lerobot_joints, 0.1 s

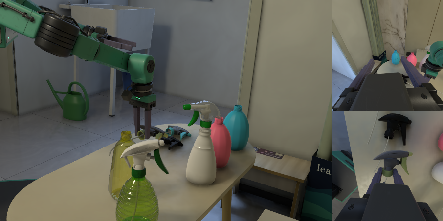R joints 71 35 -96 80 75 -68 8, 531 -170 78, 5 2 -100, 65 -76 1, 31. L joints 50 56 -87 127 -32 -55 96, 517 53 329, 94 -30 -17, -31 -95 0, 80. Torso joints 563. Camera 325 -1291 533, 23 92 -31, 97 -22 6
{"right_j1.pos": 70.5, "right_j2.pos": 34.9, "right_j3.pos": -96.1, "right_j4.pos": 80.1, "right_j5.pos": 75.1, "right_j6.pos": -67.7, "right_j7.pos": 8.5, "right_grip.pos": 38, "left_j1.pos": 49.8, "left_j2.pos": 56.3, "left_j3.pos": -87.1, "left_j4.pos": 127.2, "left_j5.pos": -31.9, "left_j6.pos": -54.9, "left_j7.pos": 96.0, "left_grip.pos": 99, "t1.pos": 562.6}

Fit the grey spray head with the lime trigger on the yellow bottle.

{"right_j1.pos": 73.3, "right_j2.pos": 44.3, "right_j3.pos": -93.5, "right_j4.pos": 93.4, "right_j5.pos": 71.6, "right_j6.pos": -68.0, "right_j7.pos": 17.8, "right_grip.pos": 1, "left_j1.pos": 49.8, "left_j2.pos": 56.3, "left_j3.pos": -87.2, "left_j4.pos": 127.2, "left_j5.pos": -31.9, "left_j6.pos": -55.0, "left_j7.pos": 96.0, "left_grip.pos": 99, "t1.pos": 562.9}
